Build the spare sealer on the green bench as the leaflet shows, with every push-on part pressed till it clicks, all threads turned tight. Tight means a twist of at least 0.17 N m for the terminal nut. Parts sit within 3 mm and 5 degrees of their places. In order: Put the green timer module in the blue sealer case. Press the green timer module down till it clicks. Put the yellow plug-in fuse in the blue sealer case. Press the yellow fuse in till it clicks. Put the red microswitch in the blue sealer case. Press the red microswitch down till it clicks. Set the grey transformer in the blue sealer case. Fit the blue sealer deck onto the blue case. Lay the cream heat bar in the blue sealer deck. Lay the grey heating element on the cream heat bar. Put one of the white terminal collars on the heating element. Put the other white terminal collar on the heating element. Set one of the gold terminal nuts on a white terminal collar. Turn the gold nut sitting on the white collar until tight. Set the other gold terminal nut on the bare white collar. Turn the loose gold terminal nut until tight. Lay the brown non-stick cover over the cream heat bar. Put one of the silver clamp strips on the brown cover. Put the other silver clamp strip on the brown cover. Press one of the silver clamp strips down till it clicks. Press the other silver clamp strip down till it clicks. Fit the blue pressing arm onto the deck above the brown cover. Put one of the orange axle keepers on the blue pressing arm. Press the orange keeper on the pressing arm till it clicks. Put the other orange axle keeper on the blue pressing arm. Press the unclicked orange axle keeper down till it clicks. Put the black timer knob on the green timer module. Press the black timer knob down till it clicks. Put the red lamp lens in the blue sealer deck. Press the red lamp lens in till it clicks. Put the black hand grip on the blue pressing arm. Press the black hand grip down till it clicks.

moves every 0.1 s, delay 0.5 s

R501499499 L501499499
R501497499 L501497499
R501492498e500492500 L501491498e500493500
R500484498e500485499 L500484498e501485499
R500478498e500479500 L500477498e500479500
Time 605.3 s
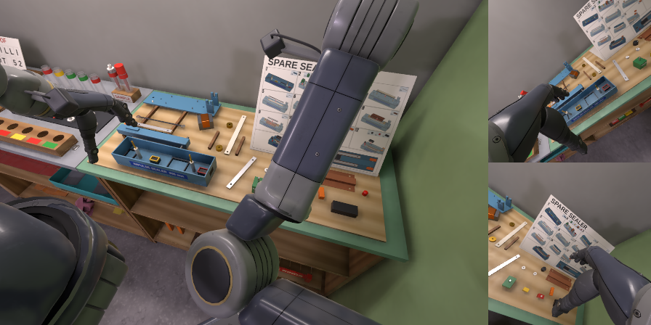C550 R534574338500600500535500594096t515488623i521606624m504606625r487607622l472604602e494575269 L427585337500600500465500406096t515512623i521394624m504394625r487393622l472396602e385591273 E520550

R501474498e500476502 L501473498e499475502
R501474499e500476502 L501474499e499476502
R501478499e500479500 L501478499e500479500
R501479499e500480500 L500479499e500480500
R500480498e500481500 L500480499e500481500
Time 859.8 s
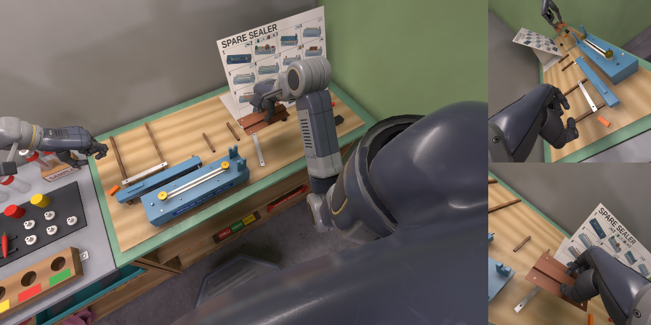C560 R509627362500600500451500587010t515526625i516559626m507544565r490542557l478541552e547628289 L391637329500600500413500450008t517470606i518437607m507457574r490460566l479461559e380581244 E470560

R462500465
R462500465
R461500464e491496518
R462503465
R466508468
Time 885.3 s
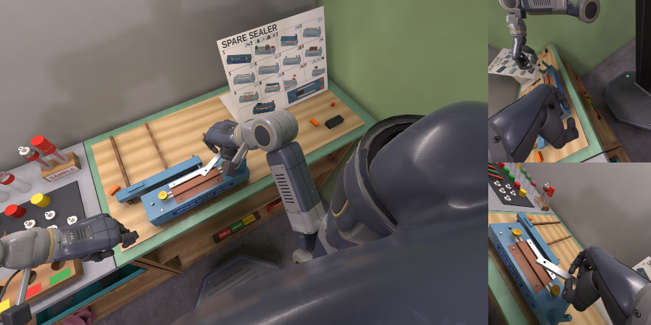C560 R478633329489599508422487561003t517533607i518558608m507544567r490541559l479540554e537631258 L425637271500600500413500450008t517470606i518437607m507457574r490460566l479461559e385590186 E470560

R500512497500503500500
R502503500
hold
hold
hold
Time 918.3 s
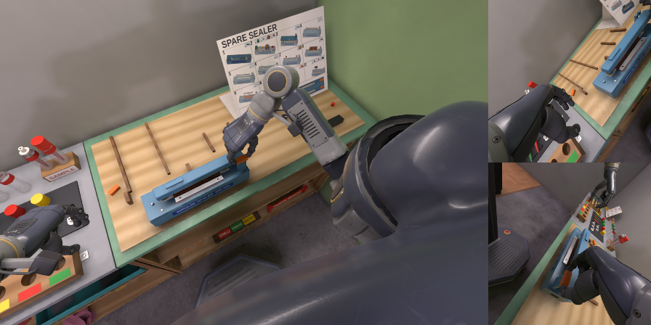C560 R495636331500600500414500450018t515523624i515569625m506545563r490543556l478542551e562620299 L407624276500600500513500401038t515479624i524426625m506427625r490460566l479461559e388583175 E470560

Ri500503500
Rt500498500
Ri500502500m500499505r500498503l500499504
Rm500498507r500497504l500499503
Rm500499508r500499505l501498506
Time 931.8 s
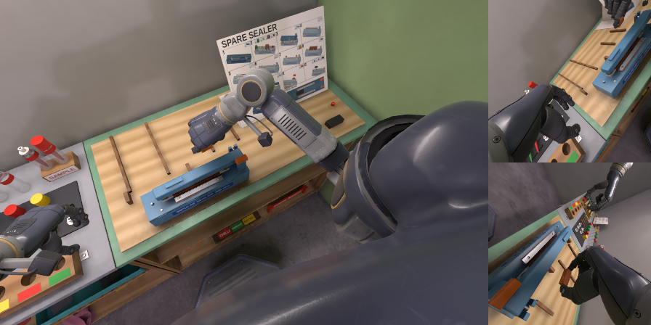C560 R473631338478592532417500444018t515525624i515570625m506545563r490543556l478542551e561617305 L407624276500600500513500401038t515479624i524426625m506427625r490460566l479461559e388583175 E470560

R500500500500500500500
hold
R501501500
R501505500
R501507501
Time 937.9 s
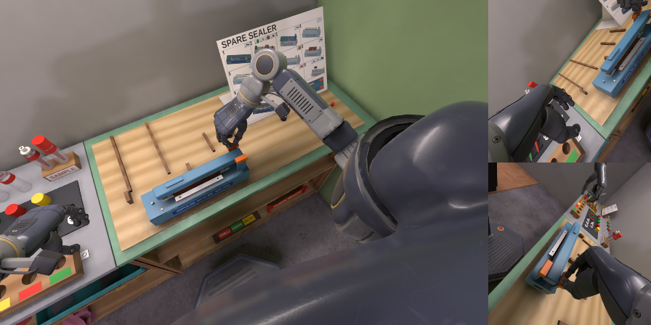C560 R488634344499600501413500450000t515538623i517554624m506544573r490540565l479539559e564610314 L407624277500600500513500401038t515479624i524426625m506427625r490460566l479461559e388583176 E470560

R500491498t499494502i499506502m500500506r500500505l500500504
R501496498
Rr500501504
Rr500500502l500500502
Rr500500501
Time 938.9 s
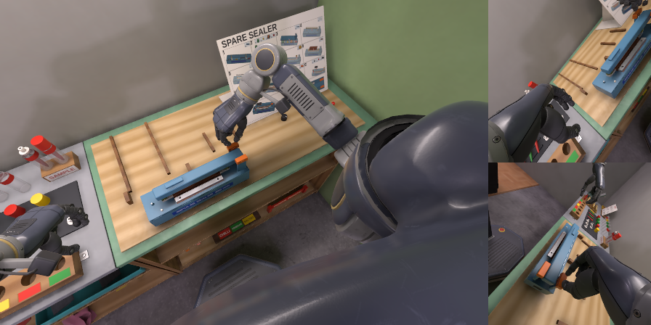C560 R489631343500600500413500450002t515534624i516559625m506544574r490540565l479539559e564609314 L407624276500600500513500401038t515479624i524426625m506427625r490460566l479461559e388583175 E470560

R510497509500506500500t500491500i499509500
R519495520500512500500t500488500i499512500
R529495531500517500500
R535496538500521500500i500505500e516495494
R538498541500523500500e516494495
R538501542501524500500e512495495
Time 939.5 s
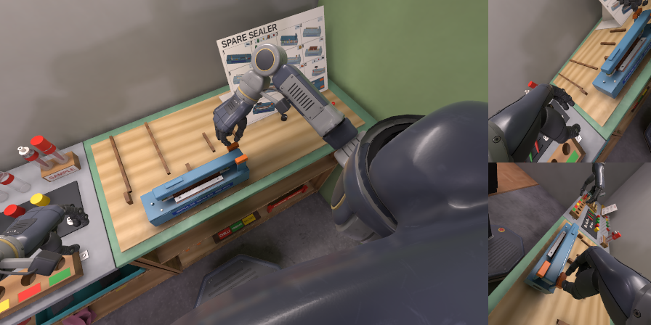C560 R489631343500600500413500451003t515534625i516560625m506544574r490540566l479539560e564609314 L407624276500600500513500401038t515479624i524426625m506427625r490460566l479461559e388583175 E470560

R537505541501523500500e509497495
R535510538500522500500e507498497
R533517535500521500500
R530523533501519500500
R526528529501517499500
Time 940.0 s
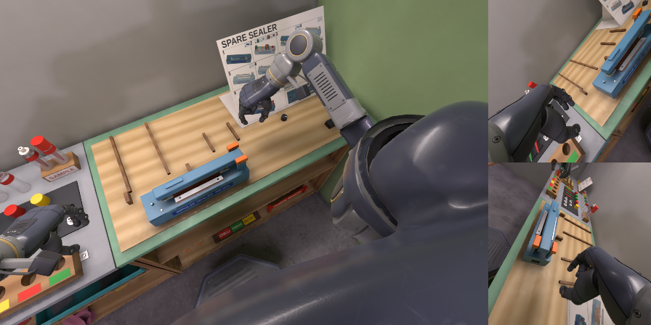C560 R506630362500600499401500486020t514522624i515571625m506544575r490540566l479539560e570607311 L407624276500600500513500401038t515479624i524426625m506427625r490460566l479461559e388583175 E470560

R523532525501514499500
R520534522501512500500
R518534519501512500500
R514530515501510499500
R511523511501507500500e498499502
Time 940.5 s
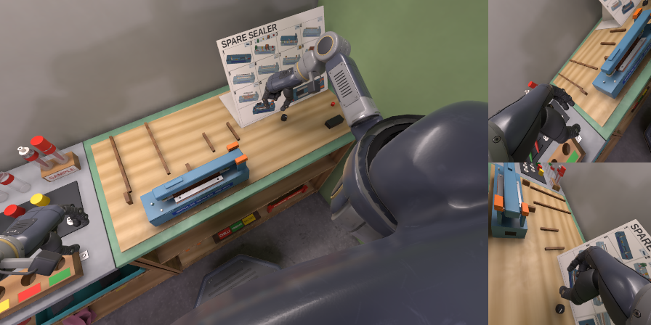C560 R524639383499600499403500526020t514522624i515571625m506544575r490540566l479539560e573607309 L407624276500600500513500401038t515479624i524426625m506427625r490460566l479461559e388583175 E470560

R506512506e500498502
hold
R500499499500500499500
hold
R500499499500500500500
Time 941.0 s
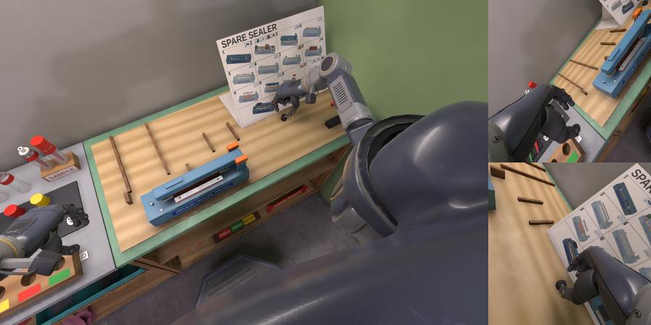C560 R534657393500600500411500546020t514522624i515571625m506544575r490540566l479539560e571609309 L407624276500600500513500401038t515479624i524426625m506427625r490460566l479461559e388583175 E470560

R500500499
R500507499500503500500
R501513500500505500500
R501513500500504500500
R500509499
R500505499
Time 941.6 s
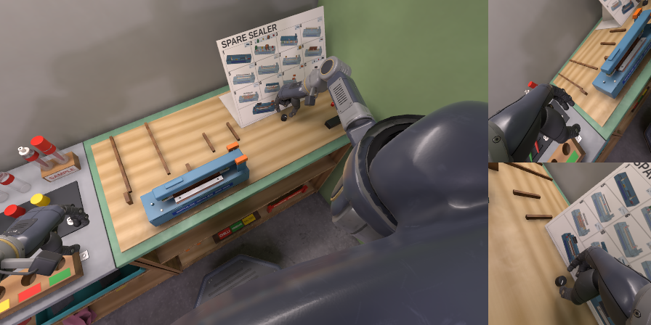C560 R535659395500600500412500548020t514522624i515571625m506544575r490540566l479539560e571609309 L407624276500600500513500401038t515479624i524426625m506427625r490460566l479461559e388583175 E470560

hold
hold
hold
hold
hold
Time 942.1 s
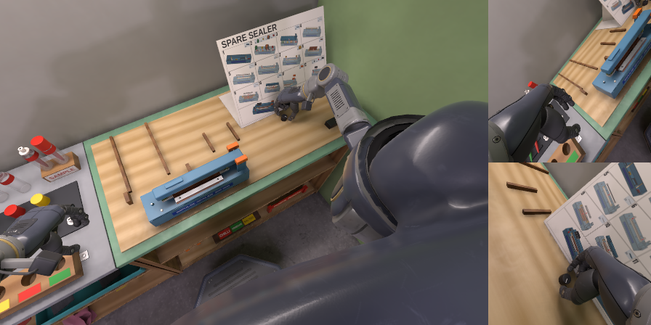C560 R535664395500600499415500552020t514522624i515571625m506544575r490540566l479539560e569610308 L407624276500600500513500401038t515479624i524426625m506427625r490460566l479461559e388583175 E470560

R500499499
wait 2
R500499499t501506500i500495500
hold
Ri500495500
Rt500505500i500495500
R500499499t500504500i500495500
Rt499504500i500495500
Rt500503499i500496499
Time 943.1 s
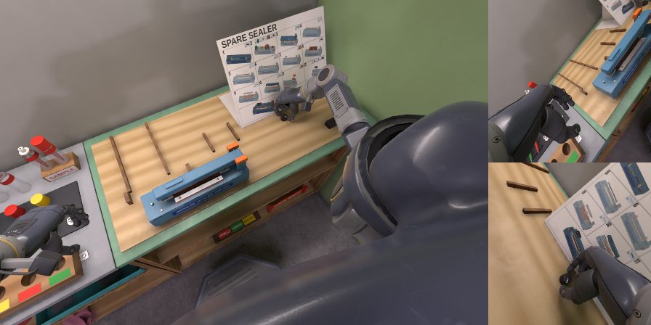C560 R535664395500600500415500552017t515524625i515569625m506544575r490540566l479539560e569611308 L407624276500600500513500401038t515479624i524426625m506427625r490460566l479461559e388583175 E470560

Rt500508497i501491497m500500497r500500498l500500498
Rt501514495i502487495r500500497l501500497
Ri502487496m500500497
R500494499t502515496i502487496m500500497r500500497l501501497
R500484498m500500497r500500497
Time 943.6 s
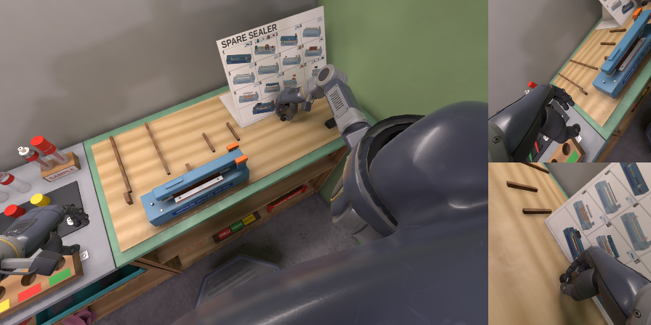C560 R535664395500600500415500552010t515529625i515564626m506544574r490540566l479539560e569611308 L407624276500600500513500401038t515479624i524426625m506427625r490460566l479461559e388583175 E470560

R502473491i502486496m500500497l500500498
R504464479m500500497r500500497l500500498
R504459469e514505478
R505457463m500500497r500500497l500501498e514505476
R505456460e511505477
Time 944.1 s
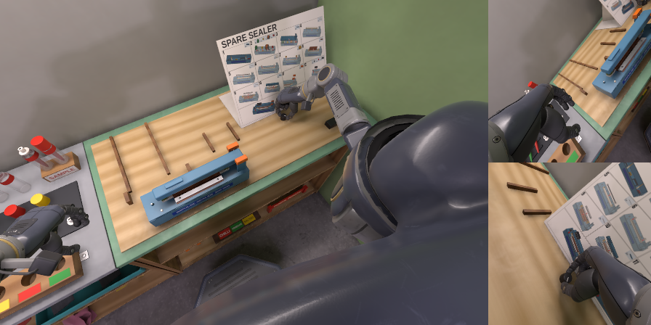C560 R535663395500600500415500552008t515530624i515563625m507544571r491540562l479540556e569611308 L407624276500600500513500401038t515479624i524426625m506427625r490460566l479461559e388583175 E470560

R505456459m500500497r499501498l500501498e510504480
R496463458499494501500e507502485
R482474456499484501500m500501497e503502491
R468486457499475500500r500501499l500501499e499501498
R460495458499469500500e496501504
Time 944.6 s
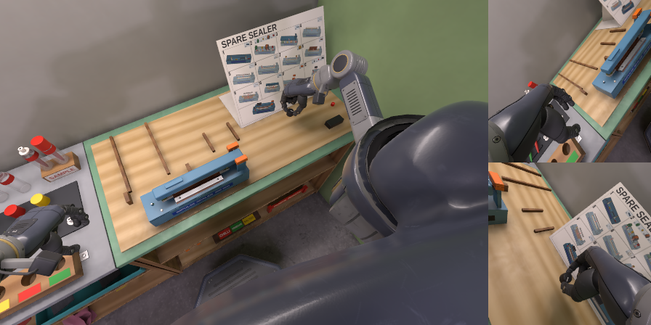C560 R537642381500600500415500553008t515530624i515563625m507544566r491540559l479540553e575612299 L407624276500600500513500401038t515479624i524426625m506427625r490460566l479461559e388583175 E470560

R456499459499467500500e493501509
R455500459499467500500r500502499e492501513
R455499459499467501500e491499516
R456499459499467501500e489497520
R456500459500467501500e489493525
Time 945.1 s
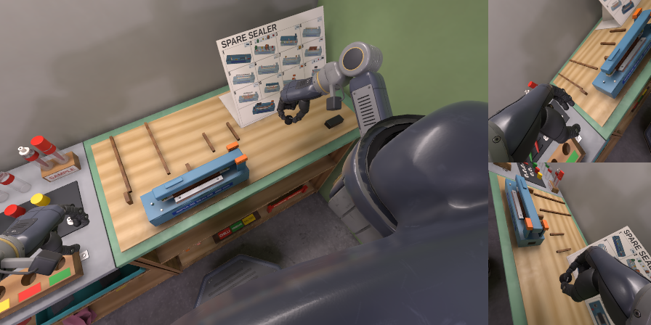C560 R528628358500600501404500528009t515530624i515563625m507545563r490541557l478542551e578614292 L407624276500600500513500401038t515479624i524426625m506427625r490460566l479461559e388583175 E470560

R456500459500467501500e490486532
R456499460500468500500e483485536
R456499460500468500500e471488536
R456500459499468501500e461489535
R457500459499468501500
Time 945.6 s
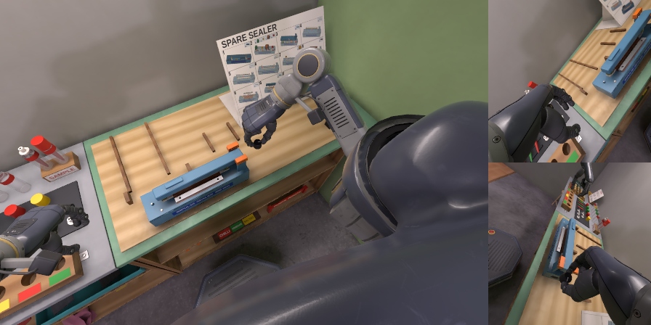C560 R504627336500600500406500466009t515530624i515563625m507545562r490543556l478542551e573614299 L407624276500600500513500401038t515479624i524426625m506427625r490460566l479461559e388583175 E470560

R457500460500468501500
R456499460500467501500
R456499459500467500500
R457500459500468500500e430479511
R457500459499468501500e428477501
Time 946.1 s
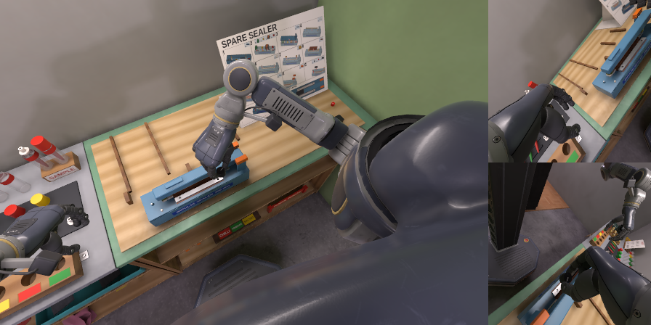C560 R479627314500600500443500418009t515530624i515563625m507545562r490543556l478542551e561607318 L407624276500600500513500401038t515479624i524426625m506427625r490460566l479461559e388583175 E470560

R457499459499468501500e426477490
R458502465500469501500e429478481
R461508476500471501500e438479475
R471514496500479501500
R484520520500491501500
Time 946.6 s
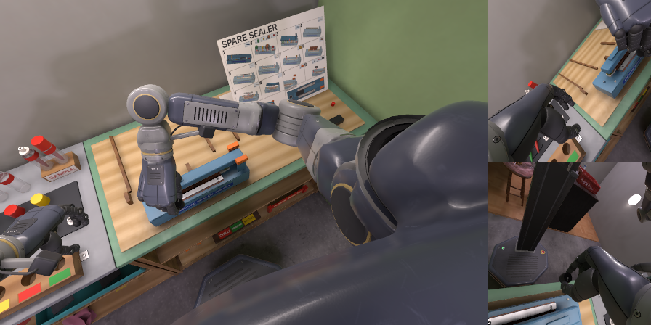C560 R455628293501600500502500400009t515530624i515563625m507545562r490543556l478542551e526598330 L407624276500600500513500401038t515479624i524426625m506427625r490460566l479461559e388583175 E470560

R494524536500498501500
R497525541
R497523537
R497519530
R498512519
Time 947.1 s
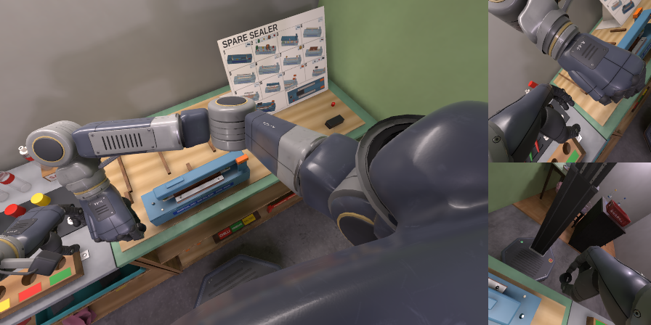C560 R435632283501600500549499413009t515530624i515563625m507545562r490543556l478542551e492587321 L407624276500600500513500401038t515479624i524426625m506427625r490460566l479461559e389583175 E470560

R500504508
hold
hold
hold
hold
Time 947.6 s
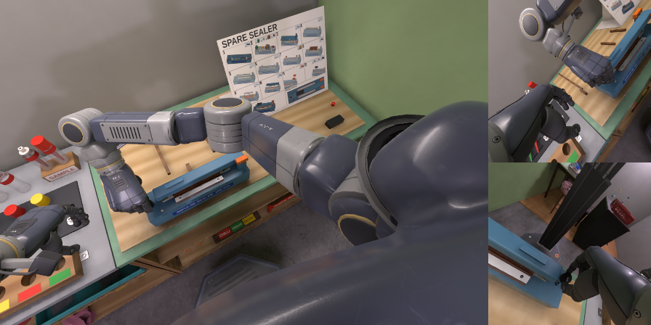C560 R432644301501600499549499413009t515530624i515563625m507545562r490543556l478542551e490586319 L407624276500600500513500401038t515479624i524426625m506427625r490460566l479461559e389583175 E470560

Rt501513496
R502500499
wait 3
R502502500499499501500
R502504500498499501500
R501505500
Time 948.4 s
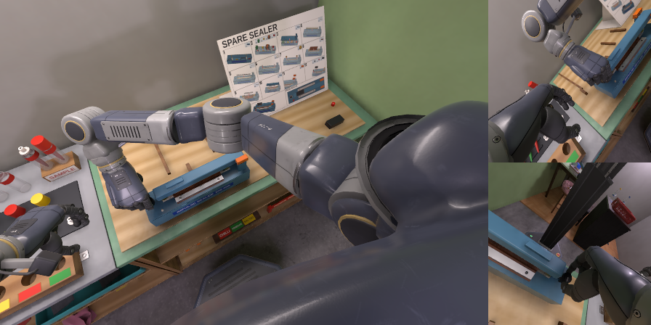C560 R432645302500600500550500413009t515530624i515563625m507545562r490543556l478542551e490586319 L407624276500600500513500401038t515479624i524426625m506427625r490460566l479461559e389583175 E470560

R501505500
R501503500
hold
hold
hold
R502501500
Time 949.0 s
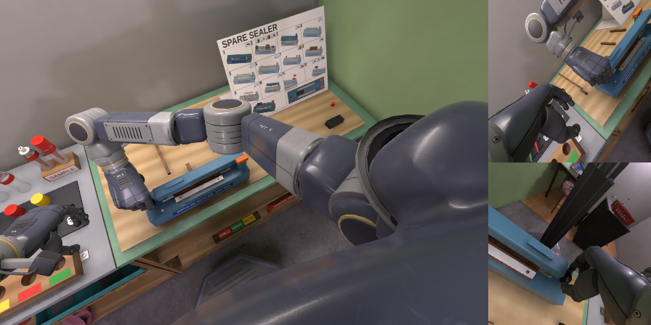C560 R432647302500600498550498414009t515530624i515563625m507545562r490543556l478542551e490587319 L407624276500600500513500401038t515479624i524426625m506427625r490460566l479461559e389583175 E470560

R502502500
hold
R501500499
hold
hold
Rt500510498i502489497
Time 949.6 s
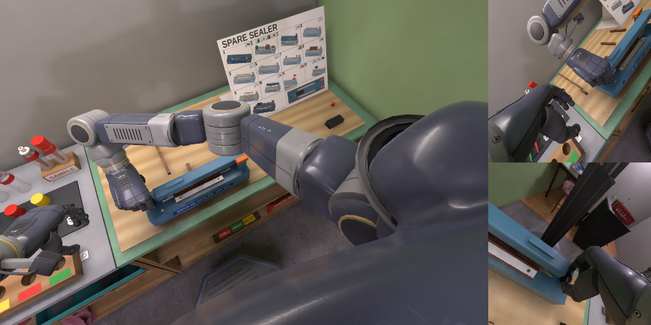C560 R432648303499600498550499414009t515530624i515563625m507545562r490543556l478542551e490587319 L407624276500600500513500401038t515479624i524426625m506427625r490460566l479461559e389583175 E470560

Rt500503499i501496499
Rt500499500i500501500
Rt500498500i499502500
Rt500497500i499503500
hold
Ri500503500m500500501
